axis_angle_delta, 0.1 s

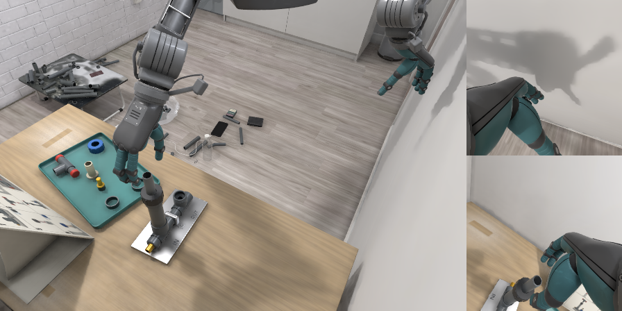R 610 -522 277, -1 0 -100, 66 -75 0, 60, tips 15 9 124, 23 84 125, 6 85 125, -10 40 66. L 557 128 317, -3 -6 -100, -8 -100 6, 96, tips 15 12 123, 21 -106 124, 4 -106 125, -13 -107 122. Base. Camera 1078 -514 766, -66 25 -71, 31 95 5

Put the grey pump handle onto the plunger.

right position: 0.0 0.0 0.0; gripper: 6.1; thumb: 0.0 -0.1 0.0; index: 0.0 0.2 0.0; middle: 0.0 -0.1 0.0; ring: 0.0 0.0 -0.1
left position: 0.0 0.0 0.0
base: 0.0 0.0 0.0
